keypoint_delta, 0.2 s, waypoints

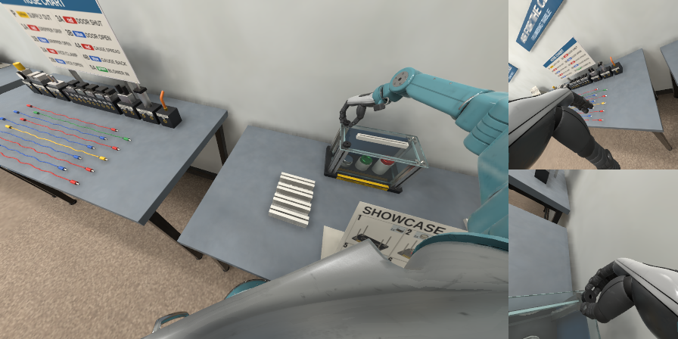R 382 427 581, 0 100 0, -48 1 88, 20, tips 15 29 124, 24 64 126, 6 64 125. L -480 179 142, 0 100 0, 34 0 -94, 96, tips 15 12 123, 21 -106 124, 4 -106 125. Base. Head -20 52. Camera 1391, 0 79 62, 100 0 0

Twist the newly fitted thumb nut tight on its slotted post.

R501500499484499511513499490t502516495i498490497m500491496 L500500500 B500500500
